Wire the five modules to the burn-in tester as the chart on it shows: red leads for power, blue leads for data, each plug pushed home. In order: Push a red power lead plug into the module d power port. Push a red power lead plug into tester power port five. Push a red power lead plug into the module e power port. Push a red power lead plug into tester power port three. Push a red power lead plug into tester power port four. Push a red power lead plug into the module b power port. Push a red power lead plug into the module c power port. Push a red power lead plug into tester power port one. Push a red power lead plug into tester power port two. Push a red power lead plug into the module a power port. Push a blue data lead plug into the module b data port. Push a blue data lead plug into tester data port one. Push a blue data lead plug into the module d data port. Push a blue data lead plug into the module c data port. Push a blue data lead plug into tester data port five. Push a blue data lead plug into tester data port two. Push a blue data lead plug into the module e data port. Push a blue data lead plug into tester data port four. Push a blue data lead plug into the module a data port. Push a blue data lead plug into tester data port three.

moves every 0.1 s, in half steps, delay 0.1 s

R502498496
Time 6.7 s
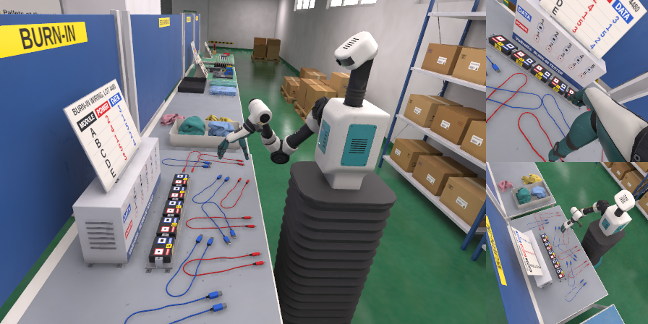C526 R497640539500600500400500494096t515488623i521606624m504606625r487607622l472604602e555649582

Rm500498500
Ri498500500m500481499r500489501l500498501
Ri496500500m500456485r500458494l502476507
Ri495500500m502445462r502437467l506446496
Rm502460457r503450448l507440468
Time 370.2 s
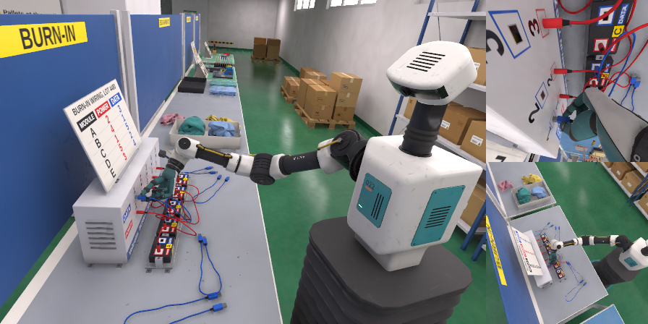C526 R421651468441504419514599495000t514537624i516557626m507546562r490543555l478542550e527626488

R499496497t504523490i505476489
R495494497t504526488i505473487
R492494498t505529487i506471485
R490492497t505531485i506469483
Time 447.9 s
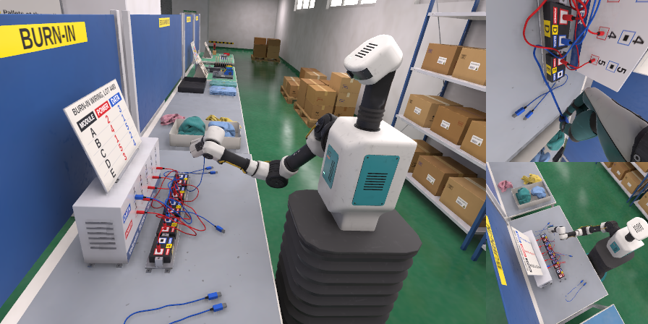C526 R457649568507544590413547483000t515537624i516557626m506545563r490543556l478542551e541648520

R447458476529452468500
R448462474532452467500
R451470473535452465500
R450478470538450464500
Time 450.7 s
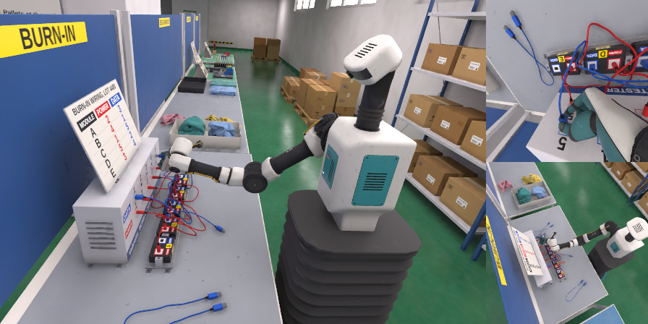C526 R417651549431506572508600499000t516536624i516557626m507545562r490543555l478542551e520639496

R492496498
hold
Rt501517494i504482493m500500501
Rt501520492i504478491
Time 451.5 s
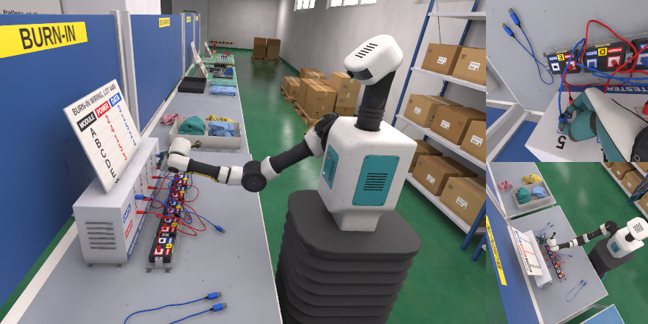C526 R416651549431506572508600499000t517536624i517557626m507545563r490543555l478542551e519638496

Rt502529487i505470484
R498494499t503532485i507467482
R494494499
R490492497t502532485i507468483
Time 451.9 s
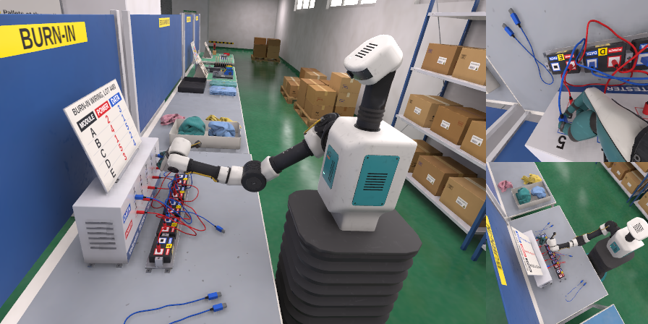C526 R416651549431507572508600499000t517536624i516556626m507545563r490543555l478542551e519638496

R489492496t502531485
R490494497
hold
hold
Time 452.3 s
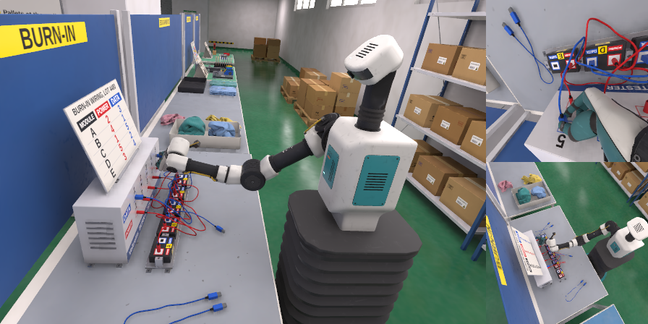C526 R415651549432507573508600499000t517536624i516556626m507545563r490543555l478542551e517637496

R490492497
R488492498
R486492497
R486492497
hold
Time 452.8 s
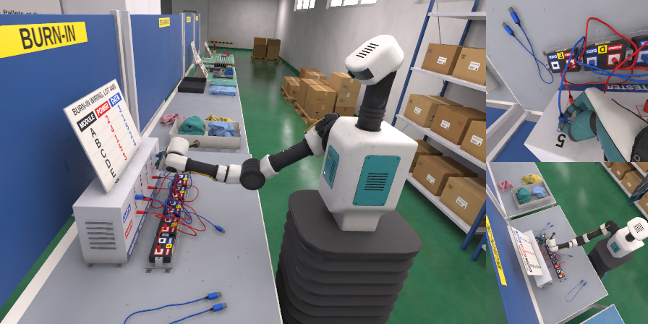C526 R415651549432507573509600499000t517537624i516557626m507545563r490543555l478542551e517636495

hold
R483490498t500530486i507467482
R480488496
hold
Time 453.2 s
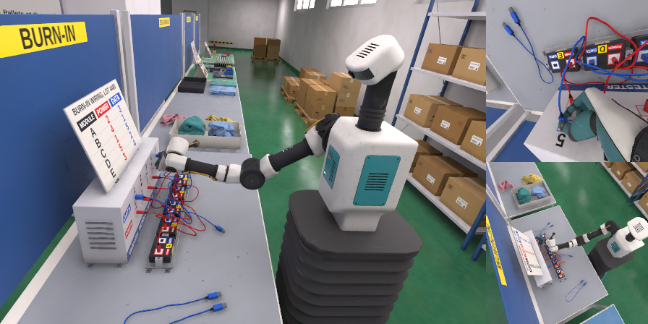C526 R414651549432507573509600499000t517537624i516557626m507545563r490543555l478542551e516635495

hold
Rt502530485
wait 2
R494492499
R499494497
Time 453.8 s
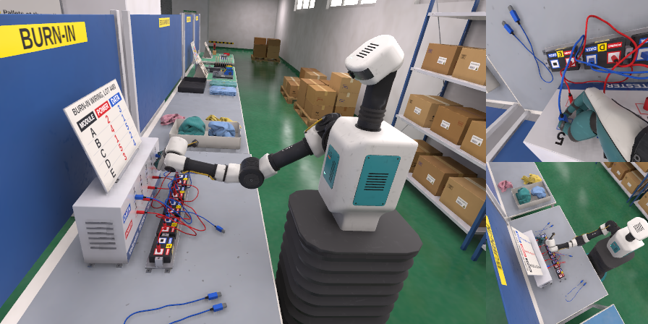C526 R414650549432507573509600499000t517537624i516557626m507545563r490543555l478542551e515634495

R505496498
R510496499
hold
hold
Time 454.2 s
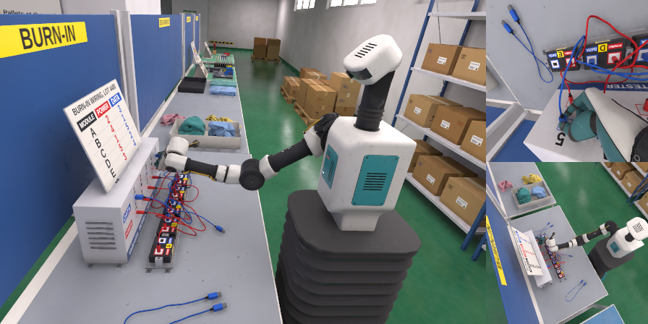C526 R414651549431507572508600499000t516537624i516557626m507545563r490543555l478542551e517636495

hold
R504496497t501516494i503482493
R501498498t501500500i500499500
Rt500498500i500502500
R502496496t500497500i499504500
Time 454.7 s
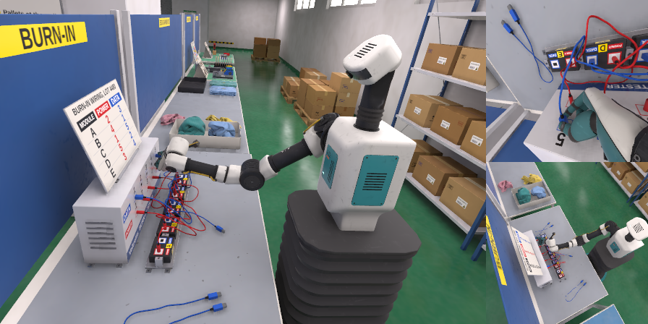C526 R414651549431506572508600499002t516535624i516558626m507545563r490543555l478542551e517636496

R510496494t500491500i499511499m500500502r500499502l500499501
R520494488t499488500i499513499m500497504r500496504l501497503
R532494479t500492500i500508499m500500505r500499505l500499504
R540492469t499497500m500500504r500499503l500499503
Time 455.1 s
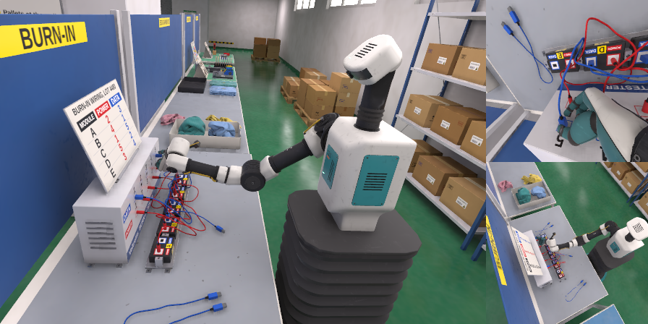C526 R416651548431506572508600499016t515525624i515569625m507543566r490541558l478540553e520639495

R548492458i500499500m500500506r500501505l501499506
R559492450t500501500m500500506
R569490449496504503500
R573490453488506505500r500499503
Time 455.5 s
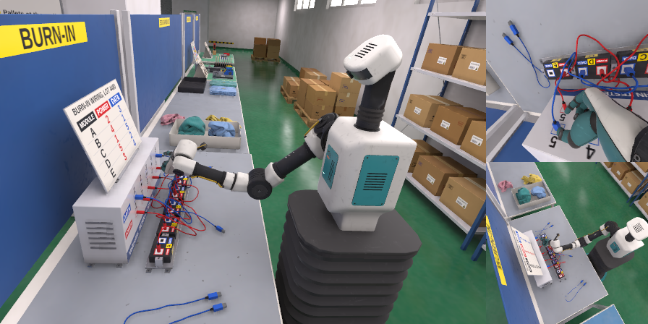C526 R426650540431507572508600498018t515524624i515570625m507543573r490541564l479539559e528648491

R570490477471514511500t501505499i501495499r500499501
R564492496455522516500t500500501i500499500r500499501
R557494504442526518500t500505499i500494499
R551498498437526516500t500499500i500502500
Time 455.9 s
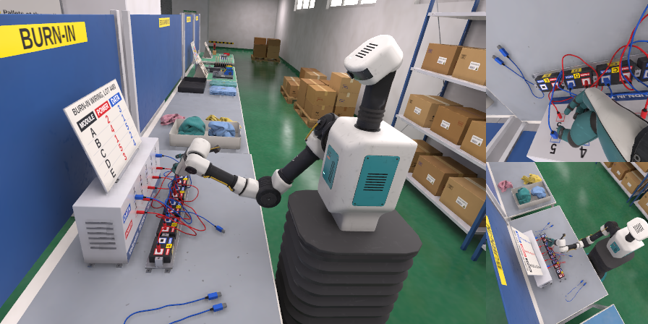C526 R440649536438518576499597476015t515526624i515567625m507544574r490540566l479539559e535652494

R548504483435524510500i500501500
R546506470434522505500
R544510458436520497500
R543514451437518491500
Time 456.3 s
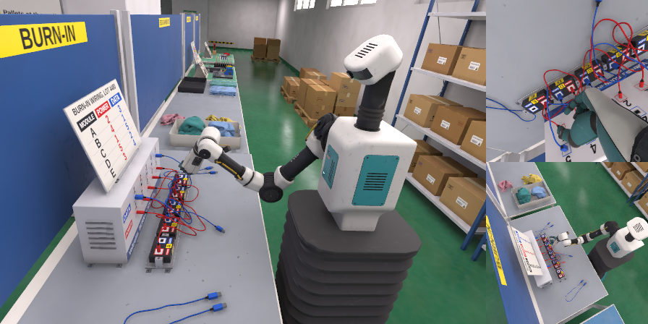C526 R448651534446543573487581443015t515526624i515568625m507544574r490540566l479539559e537652503

R542520448441518484500
R540524447445518479500
R540526447448518474500
R540530444450520470500
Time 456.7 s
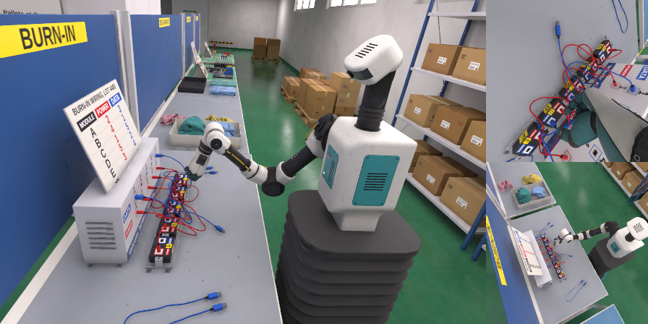C526 R458658522462576553485551416015t515526624i515568625m507544574r490540566l479539559e541651514

R539532446452522467500
R538534448453522465500
R537534449455524462500
R533534452456526460500
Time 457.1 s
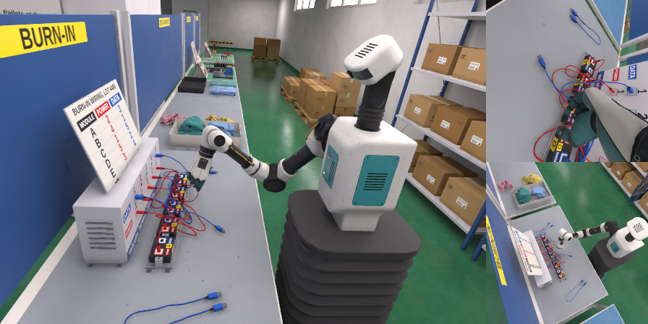C526 R465664512483593533482530406015t515526624i515568625m507544574r490540566l479539559e542650518

R529532452459528457500
R528532454461530458500
R524532452462532457500
R522532455463532455500
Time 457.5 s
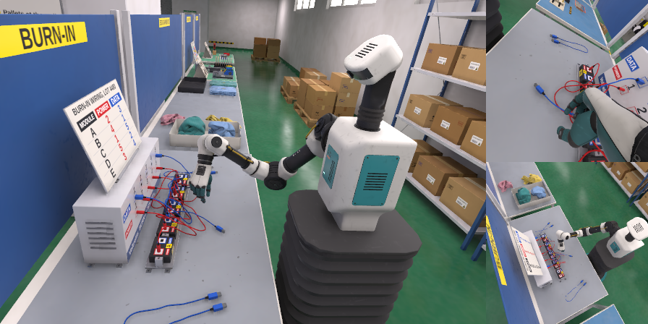C526 R473673501518598503467509406015t515526624i515568625m507544574r490540566l479539559e544649521

R517532457464532453500
R513530459468530455500
R510526465473526462500
R506522472478522470500
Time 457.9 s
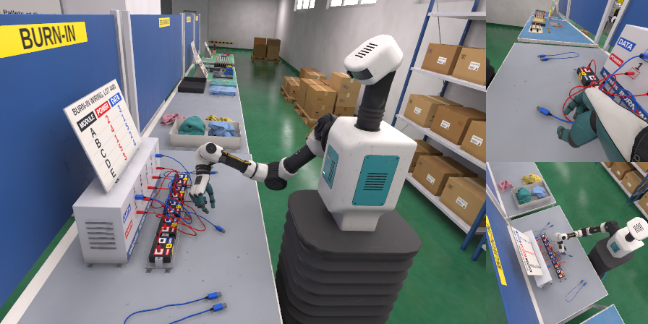C526 R477679492545586475450501414015t515526624i515568625m507544574r490540566l479539559e544650519

R505518482486514479500
R503514490492508489500
R503508495
R502502496
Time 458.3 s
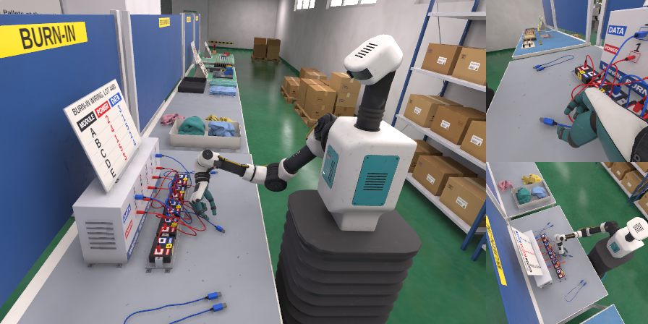C526 R478682488553577463443501418015t515526624i515568625m507544574r490540566l479539559e544650518

hold
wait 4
R504496497
hold
hold
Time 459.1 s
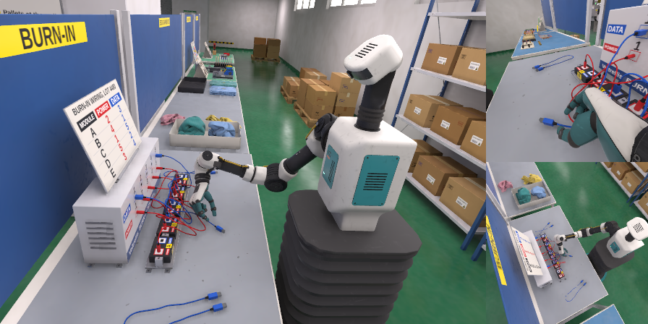C526 R478683488553576463442500418015t515526624i515568625m507544574r490540566l479539559e544650518

R503498499
hold
R505498496
R511500492
R520504484
R528510479500498500500
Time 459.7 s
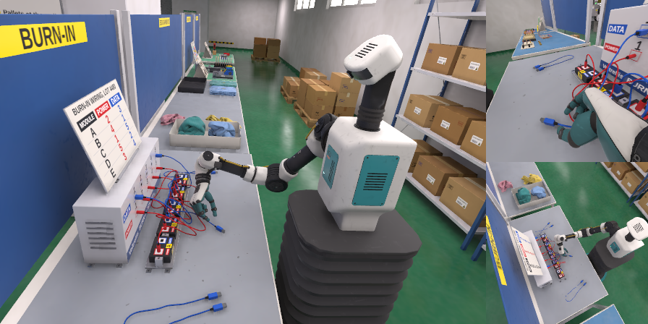C526 R479683488553577463442500418015t515526624i515568625m507544574r490540566l479539559e545651518

R532514474
R531518476500496500500
R527520480
R518520485
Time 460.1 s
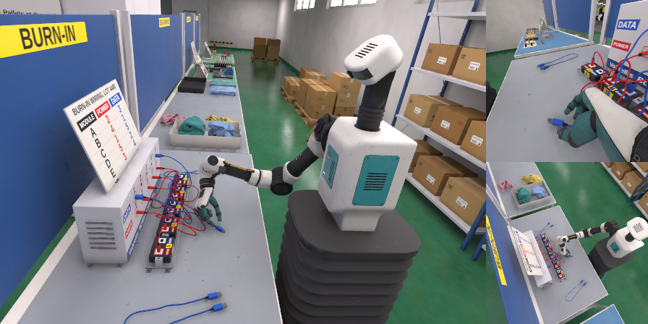C526 R485687483553577464444500417015t515526624i515568625m507544574r490540566l479539559e551655517

R510518490
R506512494
R503508499
R501506498
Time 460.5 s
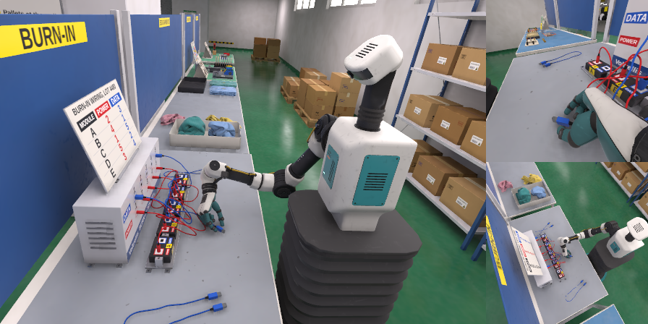C526 R487690482554576464444500417015t515526624i515568625m507544574r490540566l479539559e552656515

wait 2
Rt499500500
R501498498t499504500i500497500
R501500498
Ri500497500
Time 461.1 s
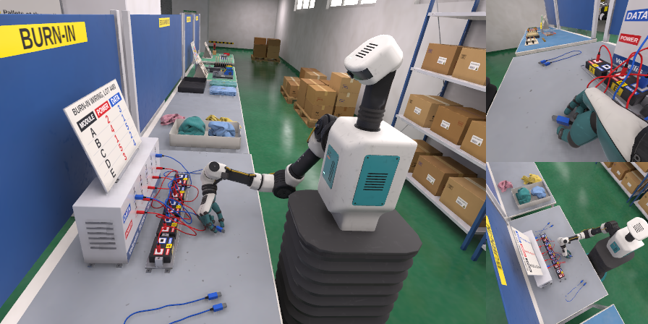C526 R487691482553576464444500417013t516527624i515566625m507544574r490540566l479539559e552656515

Rt499504500i500497500
Ri500497500
Rt499504500i500496500
Rt499504500i500496500
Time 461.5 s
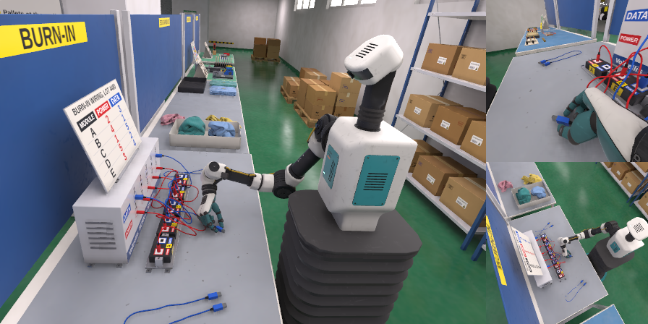C526 R487691482553576464444500417008t517531624i516563625m507544574r490540566l479539559e552656515

R503500499t498504500i500496500
Rt498504500i500496500
Rt498504500i500496500
Rt498505500i500495500
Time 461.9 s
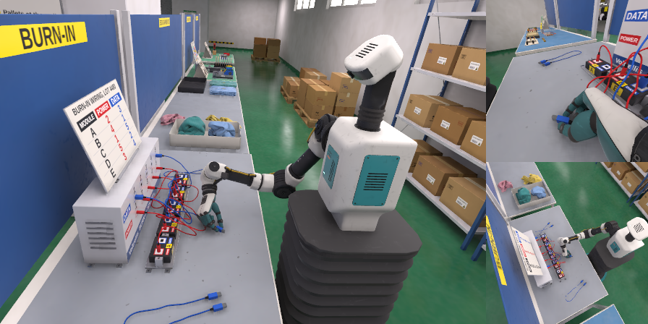C526 R487691482553576464444500417003t517534625i516559626m507544574r490540566l479539559e552656515

Rt499507498i501493498
Rt500520492i503481492m500500498r500500498l500501498
Rt502531485i506471485m500500497r500500497l500500497
Rt502534484i506468484m500500497r500500497l501500497
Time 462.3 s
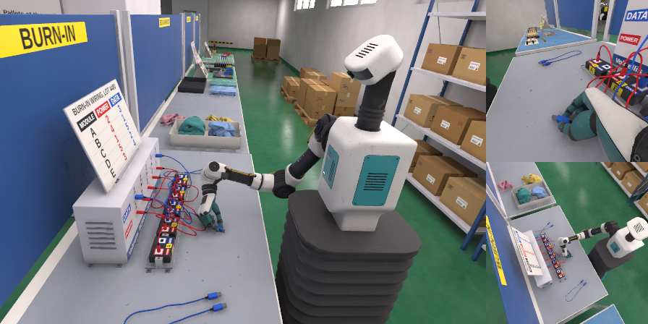C526 R487691482553576464444500417000t517536624i516557625m507544573r490540565l479539558e552656515

Rm500500497r500500497l501501497
Rm500500497r500500497l501501498
Ri506469483m500500497r500500497l500500498
Ri506468483m500500497r500500497l500500498
hold
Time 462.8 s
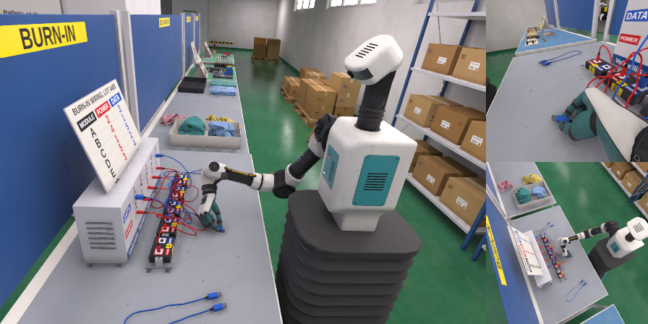C526 R487691482553576464444500417000t517537624i516557626m507544567r490540559l479540553e552656515

Rm500500497r500501498l500501498
hold
Rm500500497r499501498
hold
R503492499m500501498r500501499l500501499
R503484499
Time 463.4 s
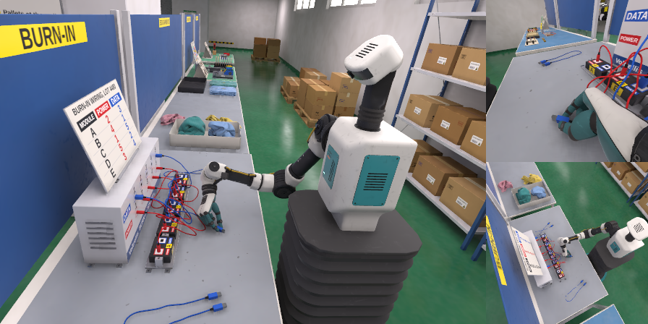C526 R487691482553576464444500417000t517537625i516557626m507544563r490541557l479541552e552656515

R501468498t503530486i506471485r500501499
R501454498t501522492i504479491r499501499l500501499
R501442498501502498500t501517494i503484494
R498434499501508494500r500501499
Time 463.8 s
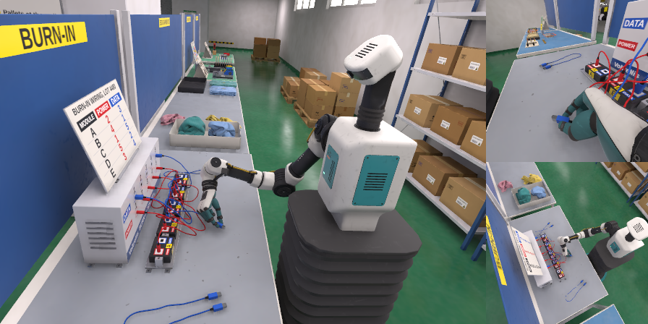C526 R487685482553577464444500417000t516536625i516557626m507545563r490542556l478542551e552655517

R487432502504522484500
R477430505504534475500r500501500
R469428506503542470500
R468428505502546467500
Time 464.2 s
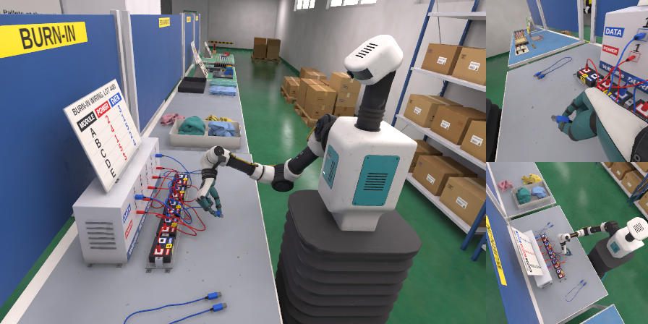C526 R484672482556571457432510428000t516536625i517557626m507545563r490543555l478543550e551652522

R466430504501548464500
R466432504500550463500
R464436503497550464500
R463440505495552463500
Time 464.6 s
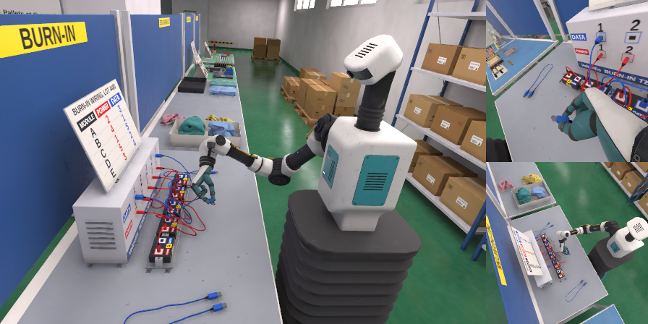C526 R477658483554558439416529453000t516536625i517557626m507545563r490543556l478543550e548648527

R461444504493552462500
R460448506492552461500
R459452505489552462500
R458456507486554463500
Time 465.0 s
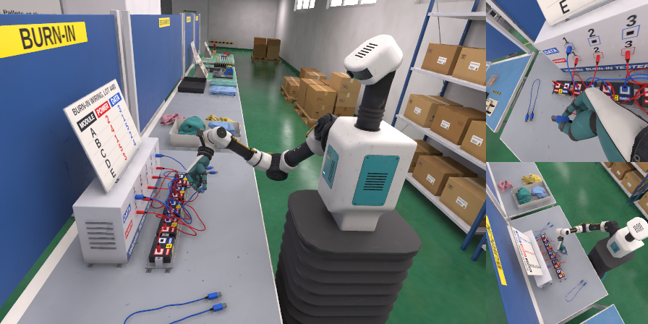C526 R467646484540540417416552485000t516536625i517557626m507545563r490543556l478543550e545644531

R458462507484554462500
R457466508483552461500
R454472509481552460500
R451478510480552462500
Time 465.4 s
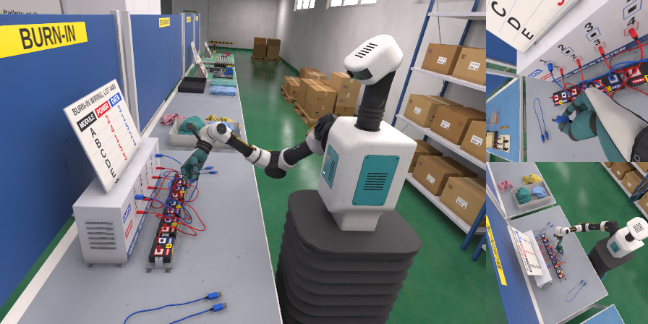C526 R458640485519524405428569504000t516536625i517557626m507545563r490543556l478543550e544642532

R451488510480552462500
R451494510478552461500
R449502511476552460500
R450510509475550462500t502519494i503482493
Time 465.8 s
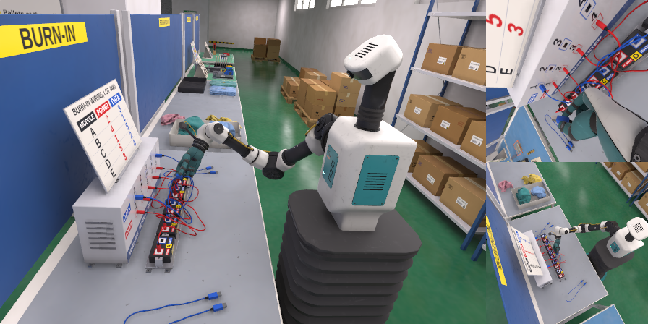C526 R446638487485508401456589514000t516536625i517557626m507545563r490543556l478543550e541643529

R448520508475548462500t502517494i502484493
R450528504476546464500t502519494i502482493
R451536503478544465500t502517494i501483493
R452542501480540466500t501520492i503480492
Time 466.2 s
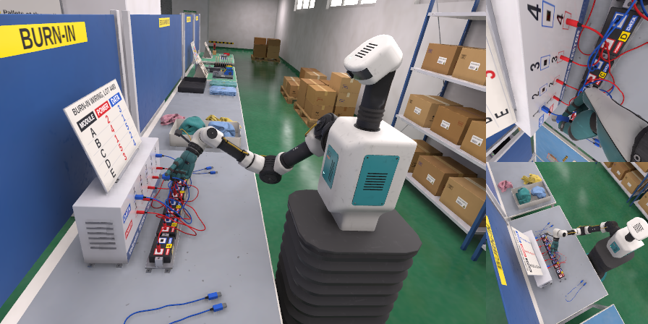C526 R434643489456500410483598508000t516537625i517558626m507545562r490543556l478543550e537645521

R457538499483532473500t500518493i502481493
R463534496486524479500t500516494i502483494
R473522495493514487500
R481510497
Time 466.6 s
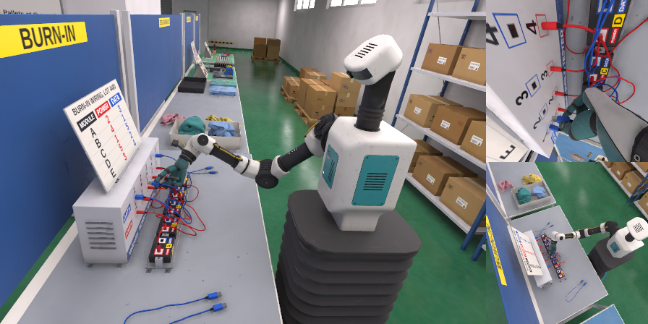C526 R426650490441500419500600500000t515537625i516558626m507545562r490543556l478543550e533645515

R490502497
R496498498502502501500
hold
hold
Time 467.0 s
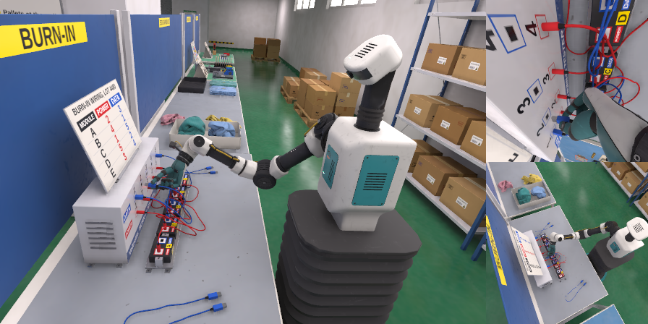C526 R424651490440500420500600500000t515537625i516558626m507545562r490543556l478543550e532645513

R504496497
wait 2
R499494497499500493500
R496492498500500487500
R493490496501502482500
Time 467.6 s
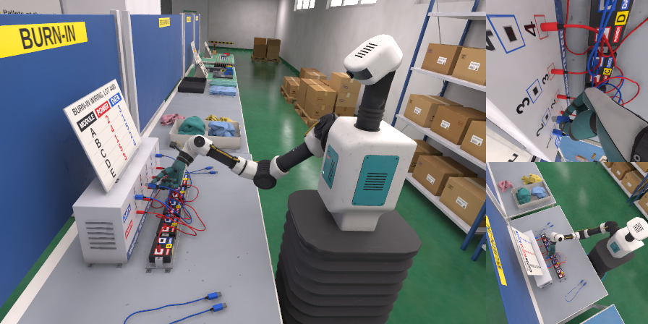C526 R424651489440502420503600500000t515537625i516558626m507545562r490543556l478543550e530644513

R494490494501502482500
R497494496500500487500
R501494498
hold
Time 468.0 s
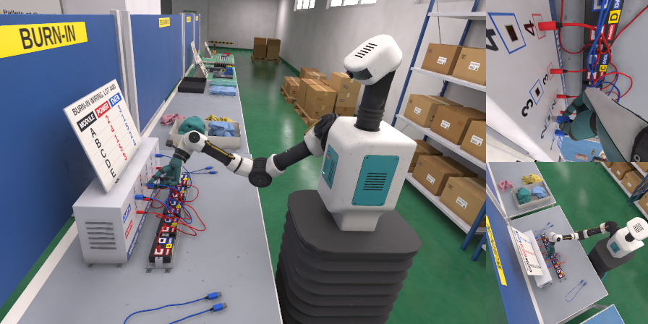C526 R422651489440508421513599501000t515537625i516558626m507545562r490543556l478543550e526641511

hold
hold
hold
R497496496
R493496496
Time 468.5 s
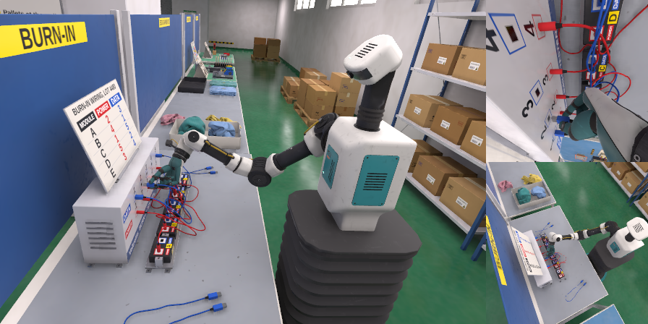C526 R422651489440509420513599501000t515537625i516558626m507545562r490543556l478543550e526641511

R492496498
R492496498
R494496499
R493496496
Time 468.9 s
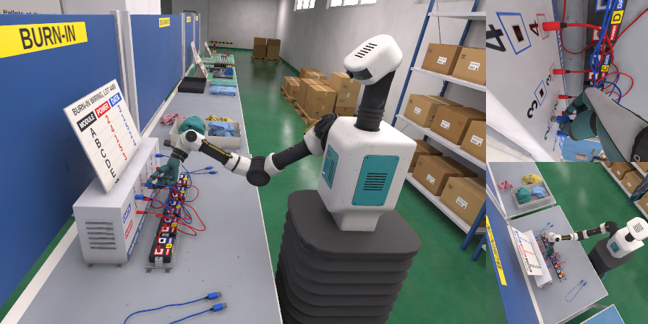C526 R420650489440508420513599500000t515537625i516558626m507545562r490543556l478543550e524640510

hold
hold
Rt502519493i503479492
Rt503523491i504476490l500499501
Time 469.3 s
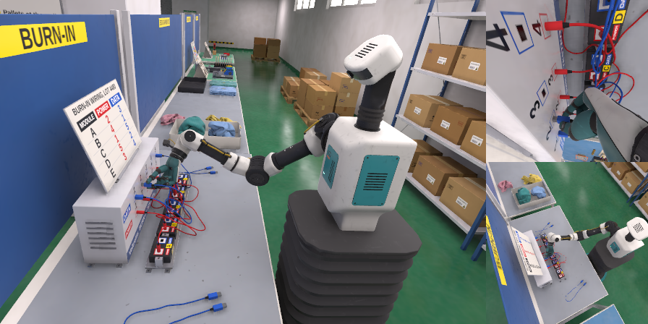C526 R420651489440509420513599501000t514537624i516558626m507545562r490543556l478543550e523639509

Rt503526489i505473487
Rt504529487i506470485
Rt505531485i507468483
Rt505533484i506467482
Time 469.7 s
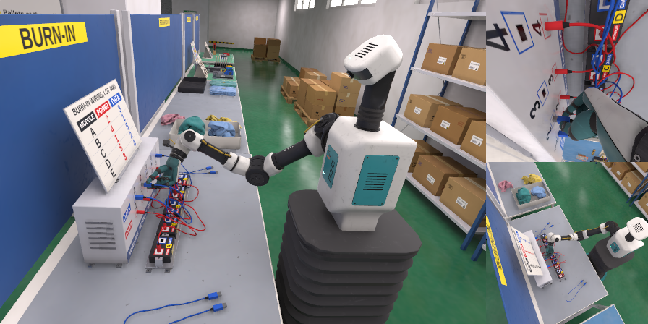C526 R420651489440509420513599501000t514537624i516558626m507545562r490543556l478542551e523639509

R499494497
R495494497
R490494497
R488494498
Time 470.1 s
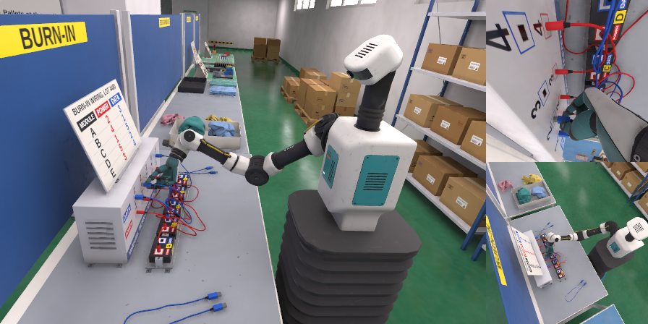C526 R419651489440509420514599501000t514538624i516558626m507545562r490543556l478542551e523639509

hold
R495492497
hold
hold
